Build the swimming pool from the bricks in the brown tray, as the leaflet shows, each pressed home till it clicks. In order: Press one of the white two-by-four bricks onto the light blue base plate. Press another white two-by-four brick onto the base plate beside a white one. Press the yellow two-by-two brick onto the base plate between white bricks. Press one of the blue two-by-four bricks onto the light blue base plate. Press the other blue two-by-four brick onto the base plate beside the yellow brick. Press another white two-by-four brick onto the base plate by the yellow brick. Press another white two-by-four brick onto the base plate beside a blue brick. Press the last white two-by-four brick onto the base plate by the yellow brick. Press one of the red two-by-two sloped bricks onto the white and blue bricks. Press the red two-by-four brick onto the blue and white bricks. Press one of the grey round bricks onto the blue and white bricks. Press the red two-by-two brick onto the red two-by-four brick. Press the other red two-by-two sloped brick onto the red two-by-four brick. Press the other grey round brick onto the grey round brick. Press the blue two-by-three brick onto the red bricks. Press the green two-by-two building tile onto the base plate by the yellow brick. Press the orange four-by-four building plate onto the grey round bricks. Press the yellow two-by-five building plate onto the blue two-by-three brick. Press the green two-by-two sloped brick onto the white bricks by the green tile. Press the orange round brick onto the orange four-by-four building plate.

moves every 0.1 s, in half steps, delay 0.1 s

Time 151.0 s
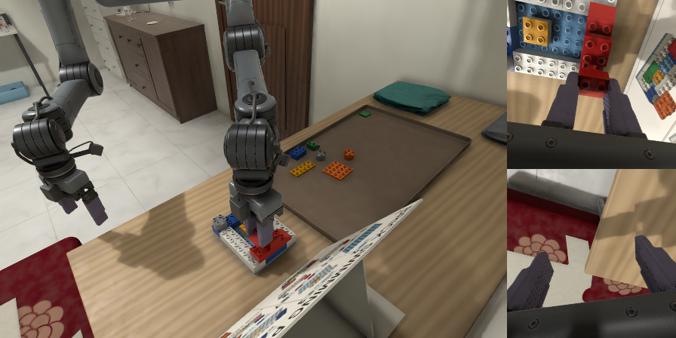C538 R392623376500600500591500459094e371571463 L496619349500600500565500424030e493551438

hold
hold
L498510500
L496520500
L498528502
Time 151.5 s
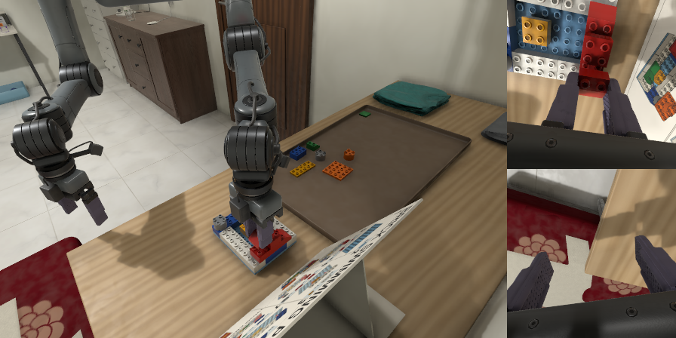C538 R392623375500600500591500459094e371571463 L496620349500600500564500424030e493551438

L502530502
L502520502
L500508500
hold
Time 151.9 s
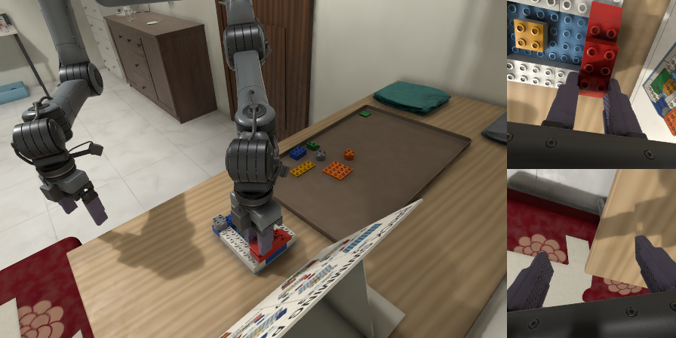C538 R392623376500600500591500459094e371571463 L496626349500600500564500424030e493550437

hold
L500502500
hold
L500504500
L500506502
L500512504500500500500
L500518506
